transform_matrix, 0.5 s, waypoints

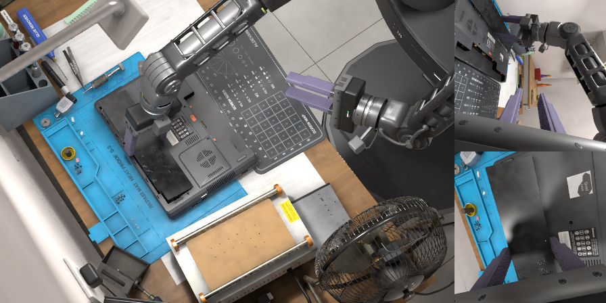R 773 -220 66, 31 -1 -95, -95 3 -31, 72. L 477 -84 215, 47 -87 -17, -19 -29 94, 30. Camera 918 375 1568, -17 -29 -94, -81 58 -3
right matrix: -0.026 -0.951 0.308 0.773 -1.000 0.025 -0.005 -0.220 -0.003 -0.308 -0.951 0.066; gripper: 0.072
left matrix: 0.863 -0.192 0.467 0.477 0.404 -0.293 -0.867 -0.084 0.303 0.937 -0.175 0.215; gripper: 0.030

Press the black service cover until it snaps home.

right matrix: -0.025 -0.946 0.324 0.779 -1.000 0.024 -0.009 -0.220 0.001 -0.324 -0.946 0.072; gripper: 0.087
left matrix: 0.863 -0.192 0.467 0.477 0.404 -0.293 -0.867 -0.084 0.304 0.937 -0.175 0.215
